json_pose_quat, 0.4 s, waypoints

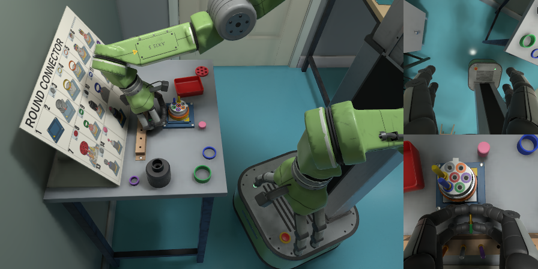R 523 -232 10, -38 14 -91, 34 94 0, 0, tips 18 -8 131, 18 5 130, -18 10 131, -18 -10 131. L 404 201 176, 0 0 -100, 0 -100 0, 126, tips 18 74 147, 18 -74 147, -18 -74 147, -18 74 147. Base. Camera 667 343 749, -26 -52 -81, -92 40 4
{"right": {"position": [0.523, -0.232, 0.010], "rotation": [0.203, -0.170, -0.964, -0.037], "gripper": 0.000, "thumb": [0.018, -0.008, 0.131], "index": [0.018, 0.005, 0.130], "middle": [-0.018, 0.010, 0.131], "ring": [-0.018, -0.010, 0.131]}, "left": {"position": [0.404, 0.201, 0.176], "rotation": [0.000, 1.000, 0.000, -0.001], "gripper": 0.126, "thumb": [0.018, 0.074, 0.147], "index": [0.018, -0.074, 0.147], "middle": [-0.018, -0.074, 0.147], "ring": [-0.018, 0.074, 0.147]}, "base": [0.000, 0.000, 0.000]}

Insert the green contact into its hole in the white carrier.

{"right": {"position": [0.523, -0.232, 0.057], "rotation": [0.204, -0.170, -0.963, -0.037], "thumb": [0.018, -0.007, 0.130], "index": [0.018, 0.002, 0.129], "middle": [-0.018, 0.007, 0.129], "ring": [-0.018, -0.007, 0.129]}}
